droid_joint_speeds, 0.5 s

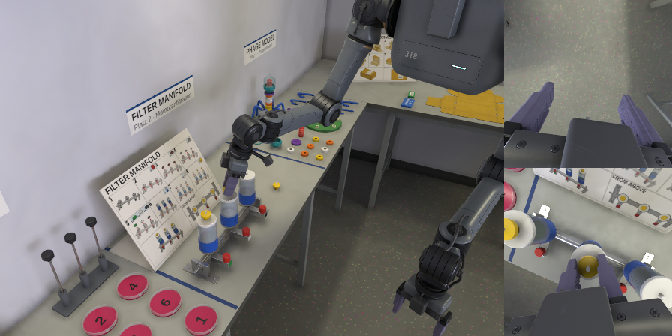R joints 16 9 -5 87 4 -89 33, 574 -313 209, 25 -16 -96, -55 -84 0, 28. L joints 2 0 4 84 5 -85 -8, 438 275 61, 0 0 -100, 0 -100 0, 94. Torso joints 625. Base. Camera 1116 437 904, -54 -63 -56, -76 65 0

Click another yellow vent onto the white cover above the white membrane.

[-0.02, -0.01, -0.01, -0.08, 0.01, 0.10, 0.01, 0.80, 0.00, 0.00, 0.00, 0.01, 0.00, 0.00, 0.00, 0.00, -0.001, 0.000, 0.000, 0.000]
